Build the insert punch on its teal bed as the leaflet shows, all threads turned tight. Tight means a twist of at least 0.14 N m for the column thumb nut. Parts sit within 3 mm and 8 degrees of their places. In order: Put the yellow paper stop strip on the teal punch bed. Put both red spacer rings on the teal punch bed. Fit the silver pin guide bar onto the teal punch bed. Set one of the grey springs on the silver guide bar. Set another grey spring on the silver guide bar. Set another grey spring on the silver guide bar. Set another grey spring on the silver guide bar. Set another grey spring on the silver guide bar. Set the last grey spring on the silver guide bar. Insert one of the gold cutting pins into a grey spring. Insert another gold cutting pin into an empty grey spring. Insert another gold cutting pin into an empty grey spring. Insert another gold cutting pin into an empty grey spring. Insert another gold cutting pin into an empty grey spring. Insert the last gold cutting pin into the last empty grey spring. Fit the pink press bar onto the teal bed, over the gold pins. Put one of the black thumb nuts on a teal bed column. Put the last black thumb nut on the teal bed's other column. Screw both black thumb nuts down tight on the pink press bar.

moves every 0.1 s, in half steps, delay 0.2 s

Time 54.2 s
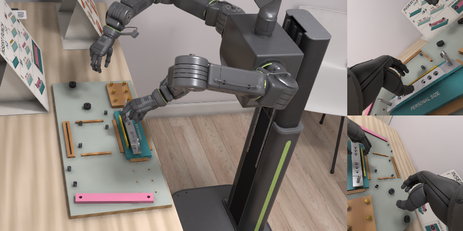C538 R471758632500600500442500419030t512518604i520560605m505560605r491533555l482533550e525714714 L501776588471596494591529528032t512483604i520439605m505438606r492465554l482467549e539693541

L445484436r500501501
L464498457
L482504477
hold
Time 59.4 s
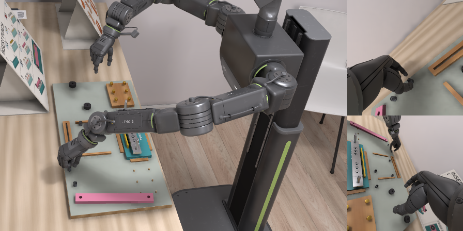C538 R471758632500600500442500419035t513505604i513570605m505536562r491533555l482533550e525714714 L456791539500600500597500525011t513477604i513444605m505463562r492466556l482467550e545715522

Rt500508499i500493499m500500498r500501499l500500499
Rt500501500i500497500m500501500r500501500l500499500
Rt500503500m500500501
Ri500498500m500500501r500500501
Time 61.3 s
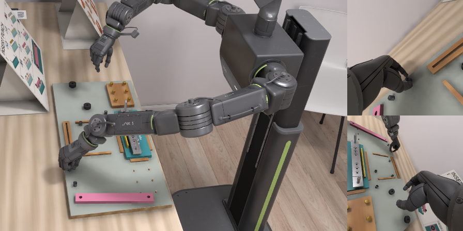C538 R471757632500600500442500419018t513518604i513561605m505537562r492534556l482533550e525714714 L456793539500600500597500525005t513473604i513447605m505464562r492466556l482467550e545717522

Lt500498499i500502499m500500498r500500498
Lt500497499i500502499l500500498
L502494499i500502500m500500498r500500498
L503474501m500500498
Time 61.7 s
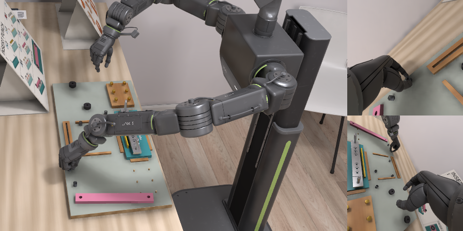C538 R471757632500600500442500419018t513518604i513561605m505537562r492534556l482533550e525714714 L456793539500600500597500525002t513471604i513449605m505463562r492466555l482467550e545717522

Re496500495 L507448502r500499499l501499499e504466494
L521414512
L542394524
L570396544
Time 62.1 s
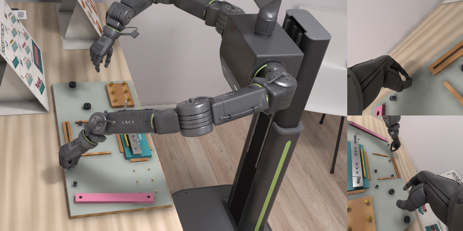C538 R471758632500600500442500419018t513518604i513561605m505537562r492534556l482533550e525714714 L456790539499600500597501525002t513471604i513449605m505463559r492466553l482467548e545715521

L596416561e539424464
L616444575499500498500
L627470582
L632486584
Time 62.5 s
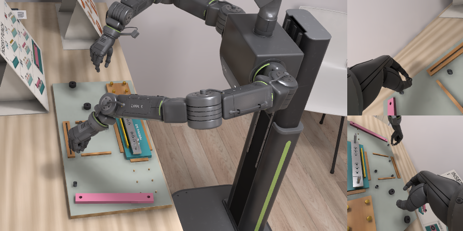C538 R471758632500600500442500419018t513518604i513561605m505537562r492534556l482533550e525713714 L465774545499600500597501525002t513471604i513449605m505463559r492465553l483466548e550703515

L634498586e515480489
L634508586e504490499
L629520583e492498509
L613544574e480518517
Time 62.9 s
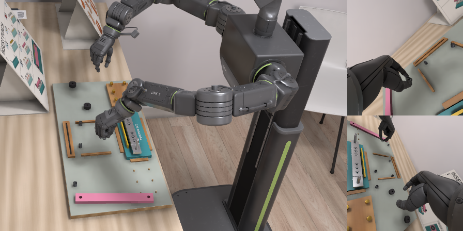C538 R471757632500600500442500419018t513518604i513561605m505537562r492534556l482533550e525714714 L484771558499600500597501525002t513471604i513449605m505463559r492465553l483466548e554697512

L591564558e472536524
L559566537
R502498499 L534554518
L515532508
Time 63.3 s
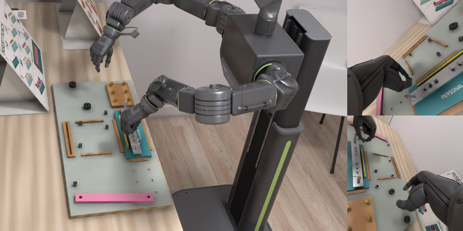C538 R471757632500600500442500419018t513518604i513561605m505537562r492534556l482533550e525714714 L502776570499600499597501525002t513471604i513449605m505463559r492465553l483466548e552698514

hold
hold
hold
hold
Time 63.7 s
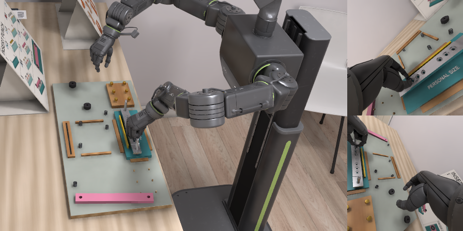C538 R471757632500600500442500419018t513518604i513561605m505537562r492534556l482533550e525714714 L506783572500600500597500525002t513471604i513449605m505463559r492465553l483466548e550703515

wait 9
L502500499
hold
L503504501
L503506501
L503508501
L502506499
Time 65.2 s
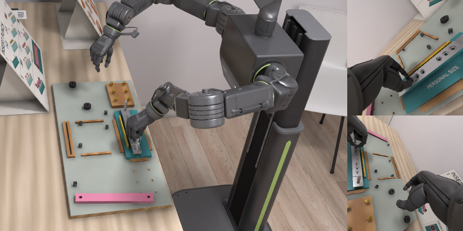C538 R471757632500600500442500419018t513518604i513561605m505537562r492534556l482533550e525714714 L506784572500600500597500525002t513471604i513449605m505463559r492465553l483466548e550703515

L502506499
hold
hold
hold
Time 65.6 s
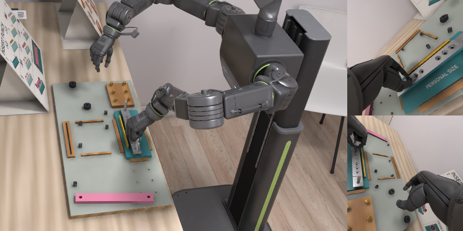C538 R471757632500600500442500419018t513518604i513561605m505537562r492534556l482533550e525714714 L506785573500600500597500525002t513471604i513449605m505463559r492465553l483466548e550704515

hold
Lt500499500
Lt501500500i500499500
Lt500501500
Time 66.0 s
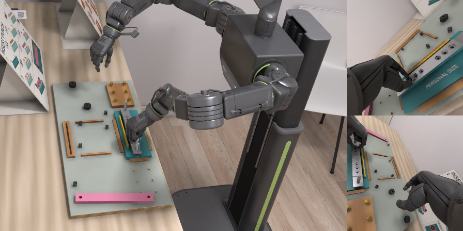C538 R471757632500600500442500419018t513518604i513561605m505537562r492534556l482533550e525714714 L506785573500600500597500525002t513471604i513449605m505463559r492465553l483466548e550704515

Lt500502500i500498500
Lt500503500i500497500
Lt500503500i500496500
Lt500504500m500500501r500500501l500500501
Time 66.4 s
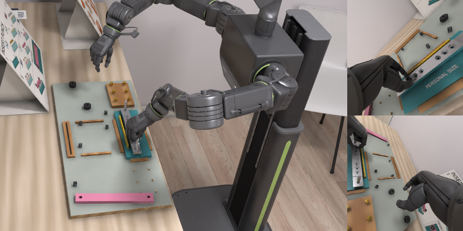C538 R471757632500600500442500419018t513518604i513561605m505537562r492534556l482533550e525714714 L506785573500600500597500525004t513473604i513448605m505463559r492465553l483466548e550704515

Lm500500502
Li499499500r500500502
Lm500500502l500500501
L502490499t500501500
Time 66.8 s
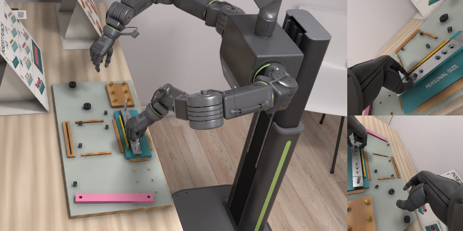C538 R471757632500600500442500419018t513518604i513561605m505537562r492534556l482533550e525714714 L506785573500600500597500525010t513477604i513445605m505463561r492465554l482466548e550704515

L502474499r500501501
L494454489m500500501l500501501
L480436473e525454481
L459436446
L438452422
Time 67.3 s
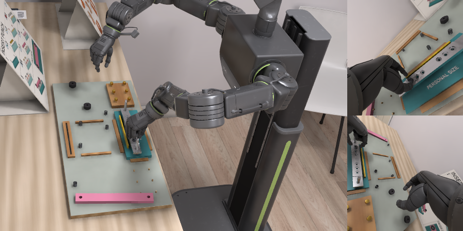C538 R471757632500600500442500419018t513518604i513561605m505537562r492534556l482533550e525714714 L505782572500600500597500525011t512477604i512444605m505463562r492466555l482467549e550702515

L423472402
L415488391e530500469
L411494386e523502475
L411496386
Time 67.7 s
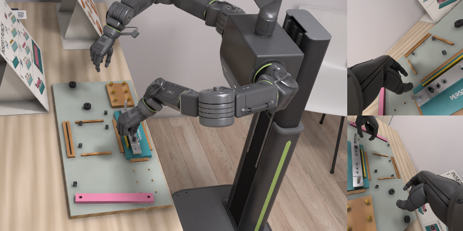C538 R471757632500600500442500419018t513518604i513561605m505537562r492534556l482533550e525714714 L497774562500600500597500525011t512477604i512444605m505464562r492466556l482467550e556697510

L411498384e509526484
L411498386e503536489
L411504384e491538499
L411512386e480538511
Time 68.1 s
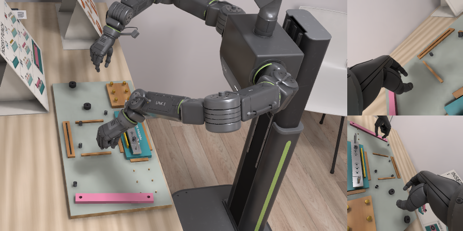C538 R471757632500600500442500419018t513518604i513561605m505537562r492534556l482533550e525714714 L483774545501600500597499525011t512477604i512444605m505464562r492466556l482467550e559698506

L422532400e471542520
L438560422
L459572448
L480568471
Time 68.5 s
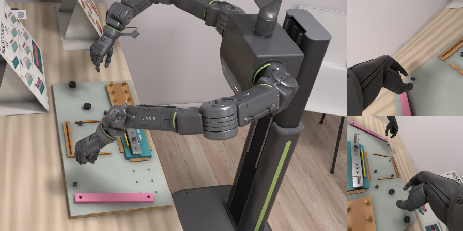C538 R471757632500600500442500419018t513518604i513561605m505537562r492534556l482533550e525714714 L469775527501600501597499525011t512477604i512444605m505464562r492466556l482467550e558704507

L492548490
hold
hold
hold
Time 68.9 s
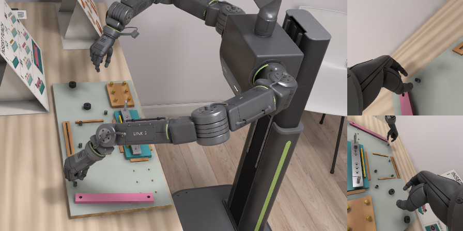C538 R471757632500600500442500419018t513518604i513561605m505537562r492534556l482533550e525714714 L464785520500600500597500525011t512477604i512444605m505464562r492466556l482467550e554711509

hold
hold
hold
hold
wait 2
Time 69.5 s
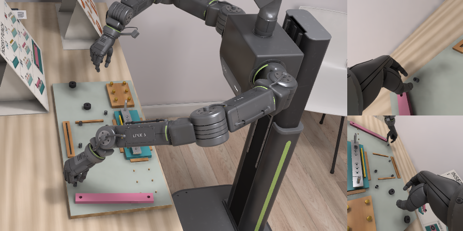C538 R471757632500600500442500419018t513518604i513561605m505537562r492534556l482533550e525714714 L463787520500600500597500525011t512477604i512444605m505464562r492466556l482467550e554712510

L501492510
L500488519
L498494520
L500502513
L502506506
hold
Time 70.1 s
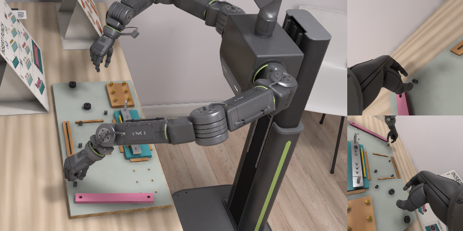C538 R471757632500600500442500419018t513518604i513561605m505537562r492534556l482533550e525714714 L463786522500600500597500525011t512477604i512444605m505464562r492466556l482467550e553712510

hold
hold
hold
L502512499
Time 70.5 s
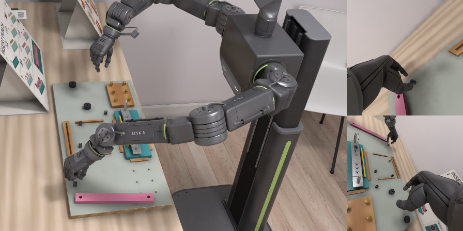C538 R471757632500600500442500419018t513518604i513561605m505537562r492534556l482533550e525714714 L463787523500600500597500525011t512477604i512444605m505464562r492466556l482467550e553712511

L504524499
L504530499
L504526499
L502518499
L503512501
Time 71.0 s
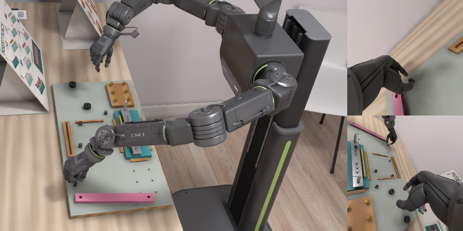C538 R471757632500600500442500419018t513518604i513561605m505537562r492534556l482533550e525714714 L463790523500600500597500525011t512477604i512444605m505464562r492466556l482467550e552714511

hold
hold
hold
hold
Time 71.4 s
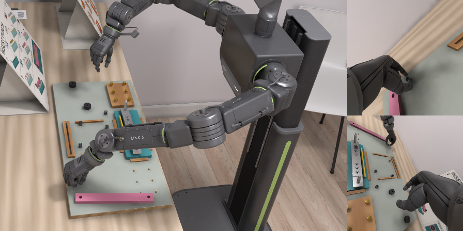C538 R471757632500600500442500419018t513518604i513561605m505537562r492534556l482533550e525714714 L463793523500600500597500525011t512477604i512444605m505464562r492466556l482467550e552716511

Lt500496500i500504500
hold
Lt500496500i500505500
Lt500496500i501505500
hold
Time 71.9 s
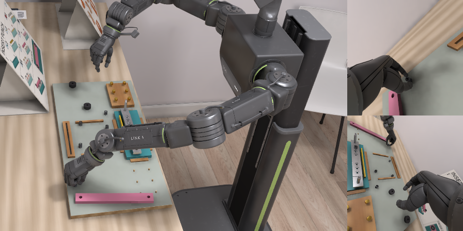C538 R471757632500600500442500419018t513518604i513561605m505537562r492534556l482533550e525714714 L463793523500600500597500525006t513474604i513447605m505464562r492466556l482467550e552716511

Lt500501500i500501500
Lt500499499i500503499m500500499r500500499l500500499
Lt500497499m500500498r500500498l500500498
Li500503499
